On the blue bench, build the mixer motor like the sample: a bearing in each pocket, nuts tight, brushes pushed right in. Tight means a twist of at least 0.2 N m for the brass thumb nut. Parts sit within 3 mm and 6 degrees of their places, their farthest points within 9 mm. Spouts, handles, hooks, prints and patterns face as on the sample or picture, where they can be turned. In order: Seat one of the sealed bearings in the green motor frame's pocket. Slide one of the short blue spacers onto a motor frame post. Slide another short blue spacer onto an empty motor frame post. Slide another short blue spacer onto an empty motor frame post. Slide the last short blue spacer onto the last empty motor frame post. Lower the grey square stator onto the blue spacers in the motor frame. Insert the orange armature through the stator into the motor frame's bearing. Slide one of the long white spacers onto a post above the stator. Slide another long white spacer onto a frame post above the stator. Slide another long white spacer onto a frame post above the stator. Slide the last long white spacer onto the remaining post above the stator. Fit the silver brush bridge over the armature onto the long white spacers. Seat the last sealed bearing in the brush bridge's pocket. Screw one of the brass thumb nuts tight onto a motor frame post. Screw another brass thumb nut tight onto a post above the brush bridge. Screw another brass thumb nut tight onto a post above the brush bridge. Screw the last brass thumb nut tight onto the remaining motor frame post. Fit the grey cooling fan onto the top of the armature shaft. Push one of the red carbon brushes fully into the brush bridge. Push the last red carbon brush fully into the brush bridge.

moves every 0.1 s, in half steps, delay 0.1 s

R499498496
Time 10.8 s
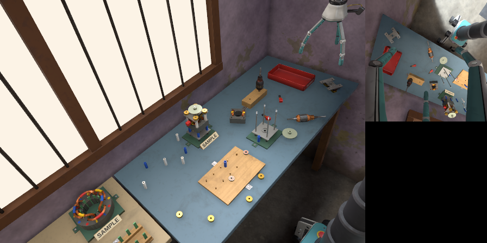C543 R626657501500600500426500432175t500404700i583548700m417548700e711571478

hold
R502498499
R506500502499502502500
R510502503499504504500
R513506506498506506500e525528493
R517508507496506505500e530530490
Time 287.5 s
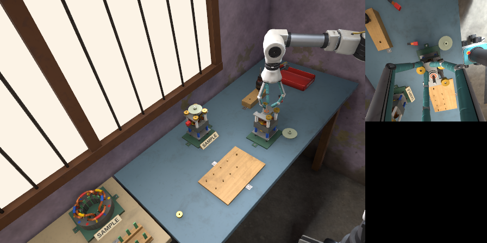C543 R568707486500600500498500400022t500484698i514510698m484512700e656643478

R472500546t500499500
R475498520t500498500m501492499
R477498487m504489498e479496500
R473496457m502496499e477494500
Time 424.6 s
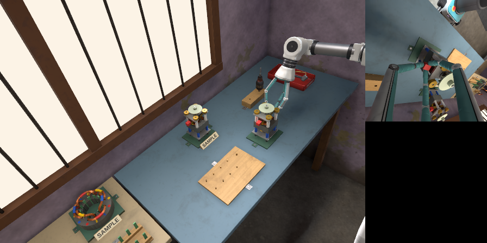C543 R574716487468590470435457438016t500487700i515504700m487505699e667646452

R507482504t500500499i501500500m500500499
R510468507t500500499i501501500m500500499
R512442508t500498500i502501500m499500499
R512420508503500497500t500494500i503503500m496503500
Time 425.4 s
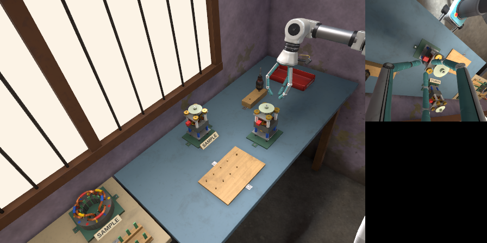C543 R578695491479596481431471434037t500475700i522511700m478512699e665639452

R514428510533500466500
R510452507524500476500
R508474502513500485500
hold
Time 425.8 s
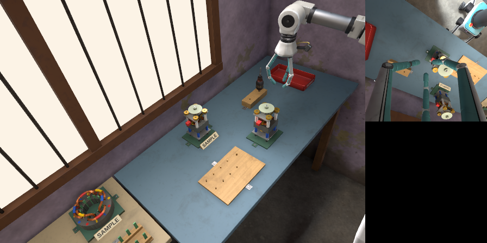C543 R581684494498600499428498430040t500474699i523513700m477513699e660628451

hold
hold
hold
hold
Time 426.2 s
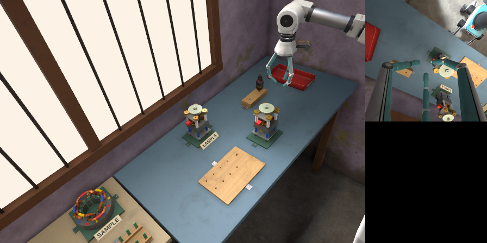C543 R582683495500600500428500431040t500474699i523513700m477513699e659627451

hold
hold
hold
hold
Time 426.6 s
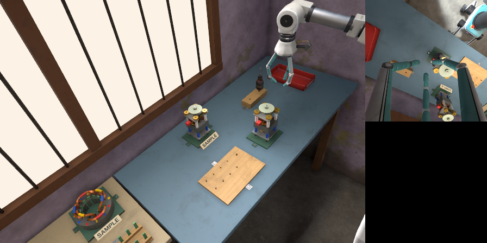C543 R582683494500600500428500431040t500474699i523513700m477513699e659627451

hold
hold
hold
hold
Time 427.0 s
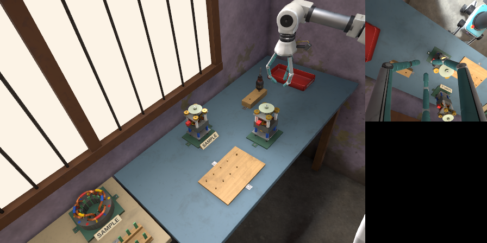C543 R582683494500600500428500431040t500474699i523513700m477513699e659627451

done
